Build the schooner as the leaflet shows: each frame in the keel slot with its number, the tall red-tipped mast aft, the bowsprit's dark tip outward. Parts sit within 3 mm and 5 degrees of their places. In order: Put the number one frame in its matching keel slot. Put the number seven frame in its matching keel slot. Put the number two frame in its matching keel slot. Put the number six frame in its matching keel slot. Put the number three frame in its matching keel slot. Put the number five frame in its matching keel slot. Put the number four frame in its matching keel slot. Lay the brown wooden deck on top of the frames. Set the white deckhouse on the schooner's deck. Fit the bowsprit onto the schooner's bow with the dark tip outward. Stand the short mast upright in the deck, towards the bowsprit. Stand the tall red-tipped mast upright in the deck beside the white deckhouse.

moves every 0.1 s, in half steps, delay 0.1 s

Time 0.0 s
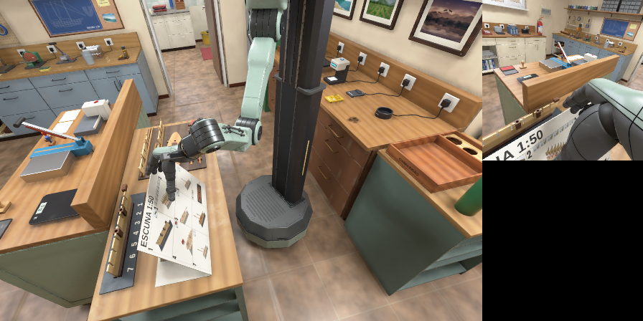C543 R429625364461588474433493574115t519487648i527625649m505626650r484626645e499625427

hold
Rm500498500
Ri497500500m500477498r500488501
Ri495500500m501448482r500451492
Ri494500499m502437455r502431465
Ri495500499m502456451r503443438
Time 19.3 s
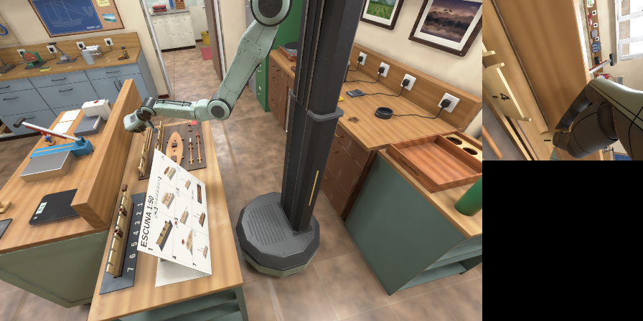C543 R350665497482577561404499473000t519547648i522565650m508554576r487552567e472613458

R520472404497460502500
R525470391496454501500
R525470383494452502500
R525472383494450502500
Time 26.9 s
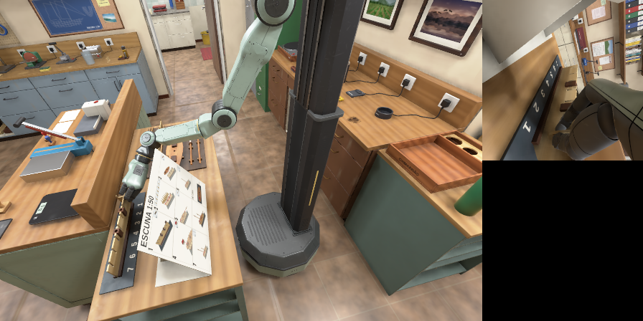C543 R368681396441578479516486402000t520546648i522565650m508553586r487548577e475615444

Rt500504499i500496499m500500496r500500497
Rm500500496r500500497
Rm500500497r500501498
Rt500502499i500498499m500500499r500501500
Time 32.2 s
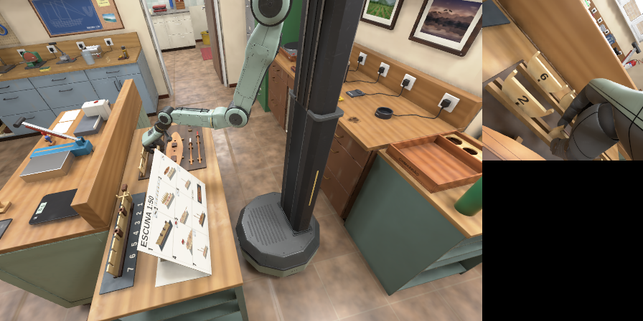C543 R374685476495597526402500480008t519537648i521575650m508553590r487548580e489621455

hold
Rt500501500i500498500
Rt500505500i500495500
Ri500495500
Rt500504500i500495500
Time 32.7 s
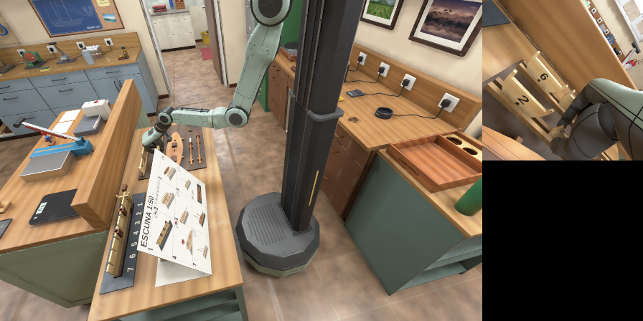C543 R374685476495597526402500480003t519540648i521572650m508553590r487548580e489621455

Rt500504500i501495500
Ri501495500
Rt500504500i501494500
Rt500504500i500496500
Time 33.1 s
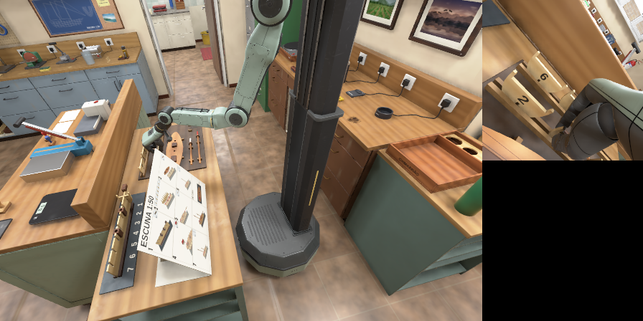C543 R374685476495597526402500480000t520544649i522567651m508553590r487548580e489621455

Rt500502499i500496498r500500499
Rt501508497i502490496m500500497r500501497
Rt502514495i503485494m500499496r500500496
Ri503485494m500500496r500500496
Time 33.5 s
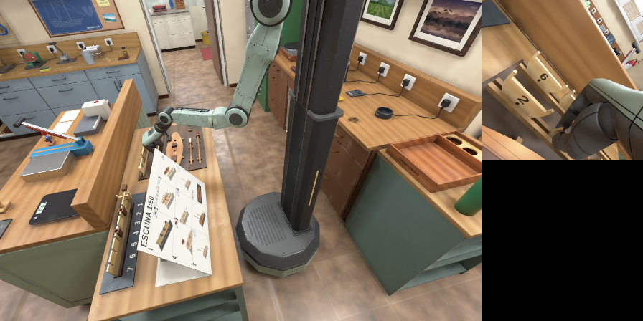C543 R374685476495597526402500480000t520545648i522565650m508553588r487549578e489621455

R500498500t501514495m500500496r500500497
R500488500i502485494m500500496r500500497
R502474499m500500496r500500497
R502460499m500500496r500501497
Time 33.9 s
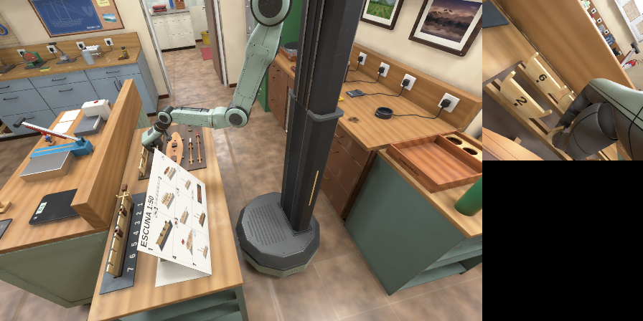C543 R373683476495597526402500480000t520546648i523565650m508553582r487549573e489621455

R500452500m500500496r500501497
R500444500
R500442500m500501497r500501497
R500452500
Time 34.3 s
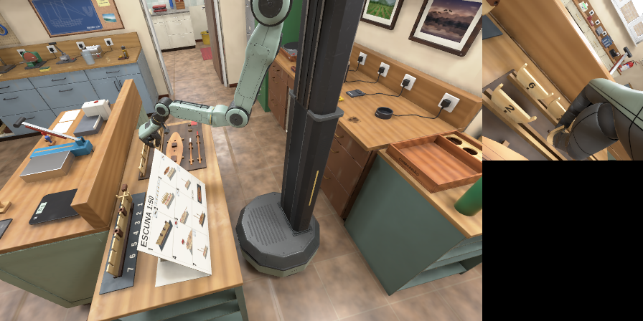C543 R374672476494597526402500480000t519547648i523565650m508553578r487550570e490621455

R498468501
R498484501t503512496r500501499
hold
hold
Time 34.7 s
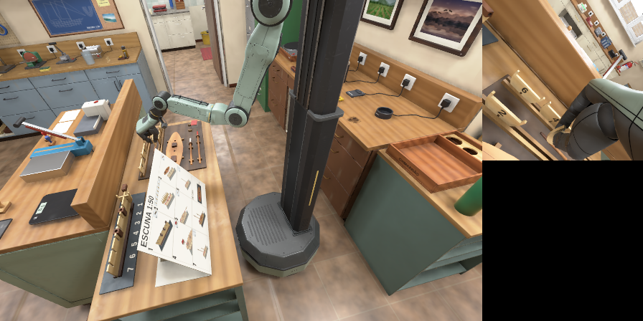C543 R374666476495597526402500480000t519547648i523565650m508554576r487551568e489621455

hold
R502498483500496500500
R501494464498490501500
R500490440498484501500
R498488418498478501500
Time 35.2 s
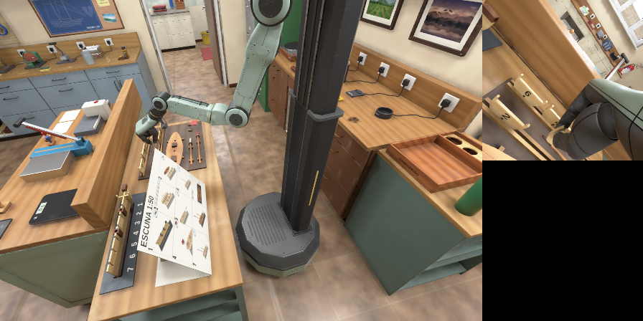C543 R374666472494597525403500477000t519547648i523565650m508554576r487551567e489621454

R499486396498472501500
R499482383496470501500
R501482376496468501500
R500480374496466501500
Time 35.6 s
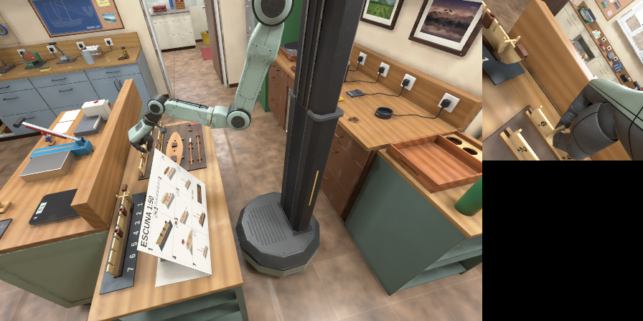C543 R373663451488597522409498458000t519547648i523565650m508554576r487551567e490621450

R497482374496466501500
R497482374497466502500
R497482374497466502500
R497480374496466501500
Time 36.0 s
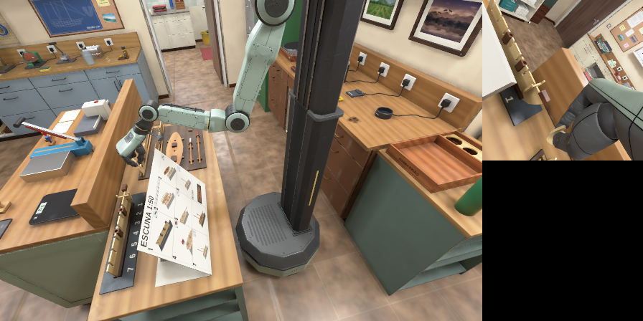C543 R373659423482597517423497437000t519547648i523565650m508554576r487551567e487620445

R498480376494466502500t504513496
R498482376494464502500
R498482376496464501500
R501484376496466501500
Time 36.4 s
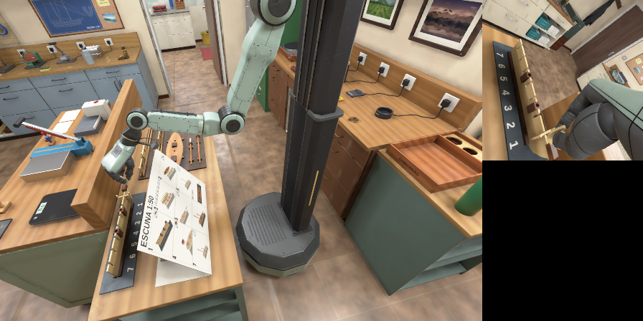C543 R373655395477597509442494419000t519547648i523565650m508554576r487551567e481617438

R507490374496466501500
R512496373495464504500
R518502375495464504500
R525508378496464501500
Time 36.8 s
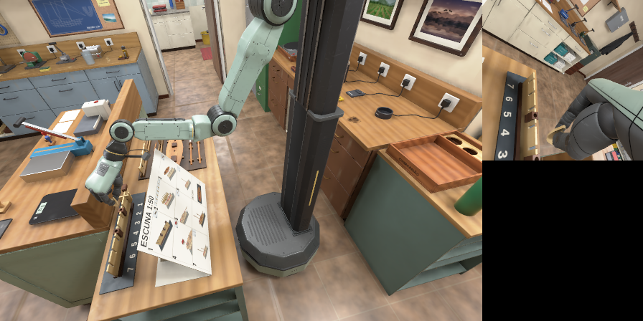C543 R374652367475597501465492407000t519547648i523565650m508554576r487551567e473612428

R529514380496464501500
R530518384494466502500
R529520400494470502500
R524520419497474502500
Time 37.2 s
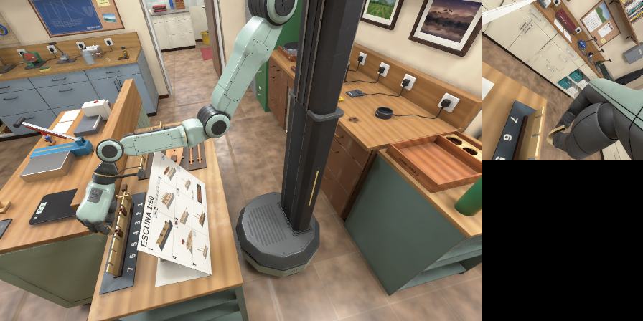C543 R381655340475596492491489401000t519547648i523565650m508554576r487551567e468605418

R518526444498482501500
R511532464497490500500
R504534485497496500500
R499530496498498501500
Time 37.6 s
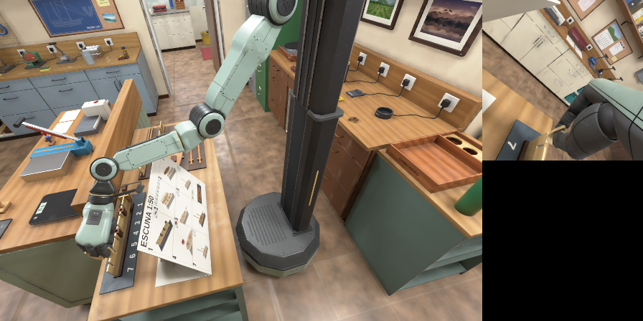C543 R385661326476596487506488401000t519547648i523565650m508554576r487551567e464600410

R500518500
hold
hold
hold
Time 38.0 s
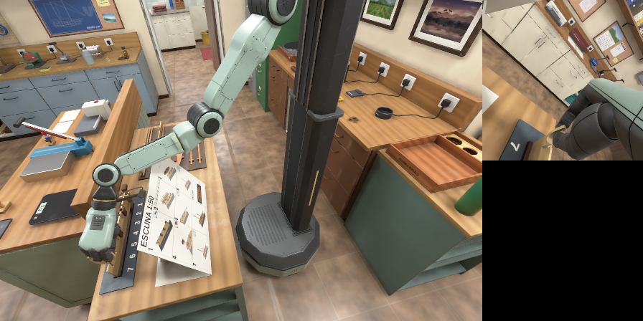C543 R385665326475596486506488401000t519547648i523565650m508554576r487551567e463599410

R500510500500498500500
R498518501501496502500
R498522501
R500522500
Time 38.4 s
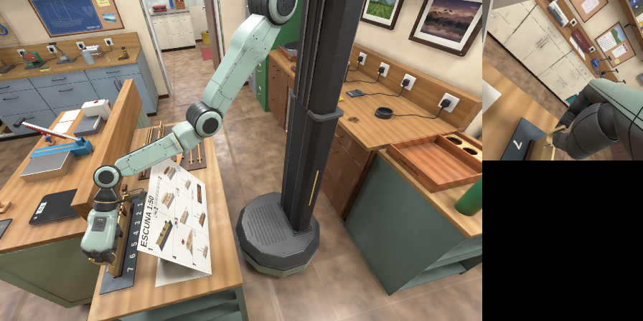C543 R385668326475596486508488401000t519547648i523565650m508554576r487551567e462598409

R500522500
R500520500
R500522500t505513496
R500524500
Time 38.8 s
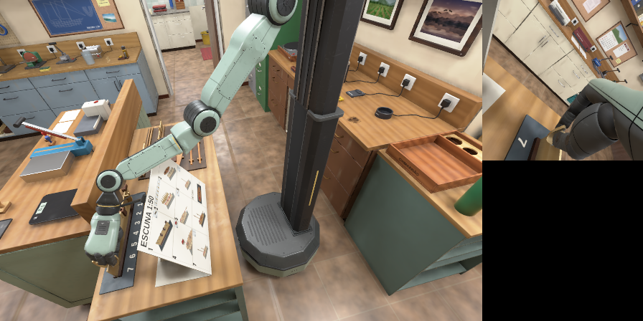C543 R385673326475596486508488401000t519547648i523565650m508554576r487551567e461596408

R500524500
R500520500
R500512500
hold
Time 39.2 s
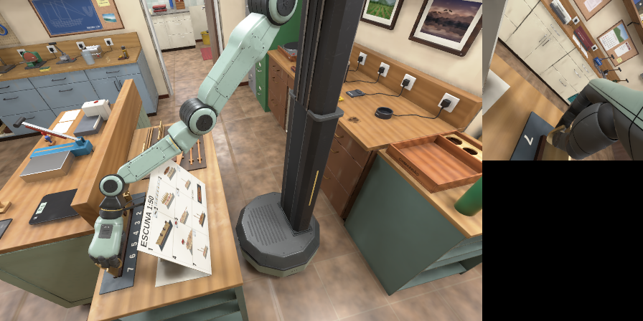C543 R385678326475596487508488401000t520546648i523565650m508554576r487551567e459593407

hold
hold
Rt503510497i501488496
Rt501503499i500496499
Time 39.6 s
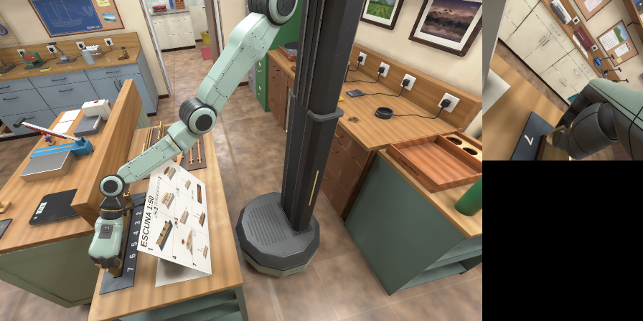C543 R385678326475596486508488401000t520546648i522565650m508554576r487551567e458593407

Rt500499500i501500500
Ri501500500
Ri500501500
Rt501499500
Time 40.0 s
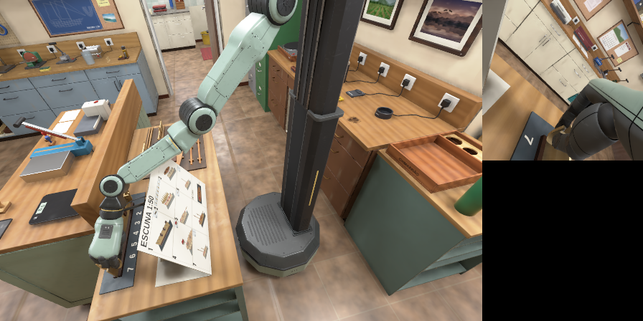C543 R385678326475596486508488401000t519545648i523566651m508554576r487551567e458593407

Rt501497500i500503499
Rt501496500i500504499
Rm500500501r500500501
Rt500499500i499503500m500499506r500498506
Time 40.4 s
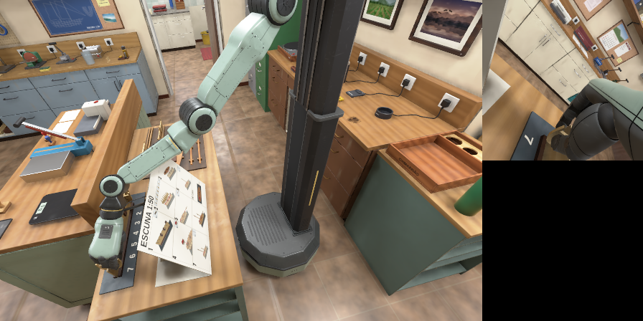C543 R385678326475596486508488401001t520541648i522570650m508554576r487551568e458593407

R500498500502498499500t499500500m500499505r500499506
R503486500504494499500m500499509r500499507
R504468502508490501500r500499506
R508454501514484502500m500500506r500499505
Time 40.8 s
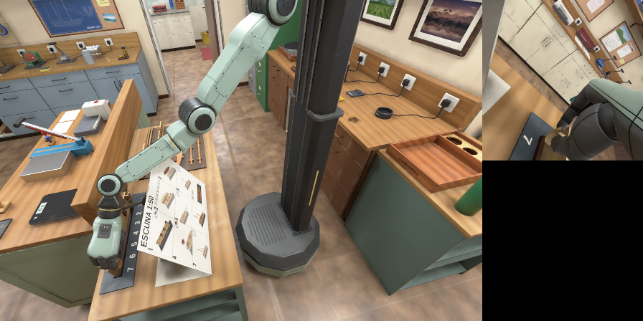C543 R385676326475596488511490401002t520541648i522572650m508552585r487550575e458592406

R510442500517482502500r500499503
R507440502511488502500
R503444510506496501500
R498458537503506500500m500500501
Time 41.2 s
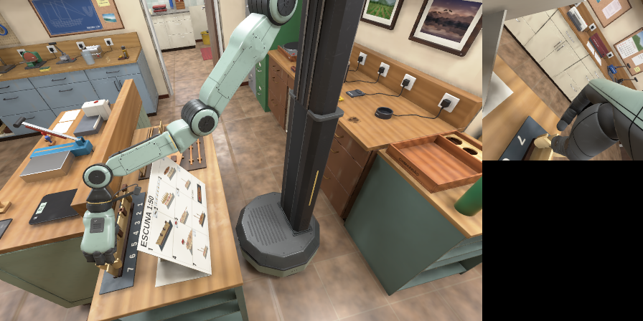C543 R387663326474596494521500402002t519541648i522572650m508552589r487548579e460594406

R496474564502514499500
R495482586500518500500
R495484602501522502500
R493486613502524503500
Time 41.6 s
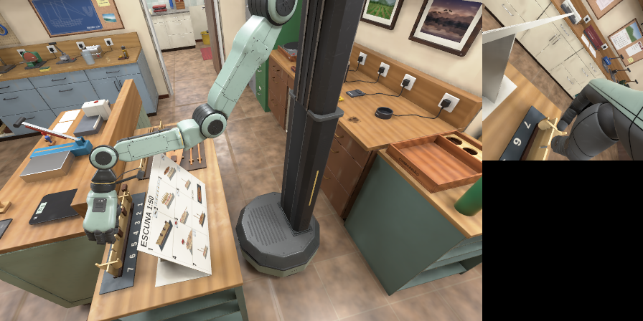C543 R386657342473596497511500401002t519541648i522572650m508552590r487548579e466603414

R492484619502526503500
R493486623504528502500
R492488624504530502500
R492492624504534502500
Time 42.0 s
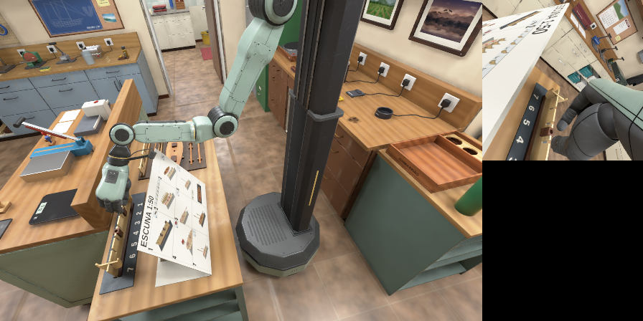C543 R384654368471596504490502400002t519541648i522572650m508552590r487548579e475613427

R492496624504538502500
R492500624505542504500
R492504624504546505500
R490508623505550506500
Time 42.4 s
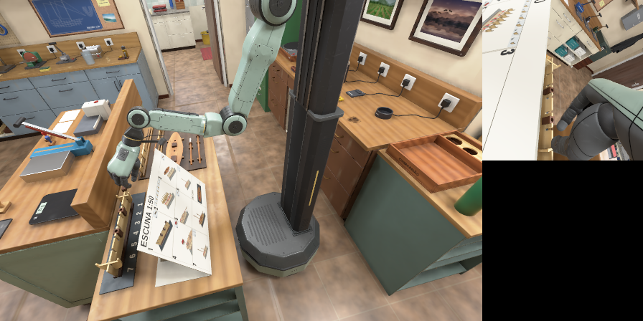C543 R382653396472595515462503408002t519541648i522572650m508552590r487548579e484619437

R491512620506552505500
R491516617506554505500
R490518613506556505500
R489518608505556506500
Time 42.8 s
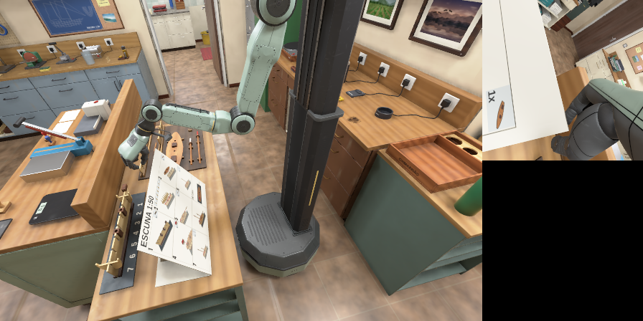C543 R380655422477593527429503430002t519541648i522572650m508552590r487548579e493622443

R489520608505554506500
R490524606506552505500
R491528600506550505500
R492540582506540505500
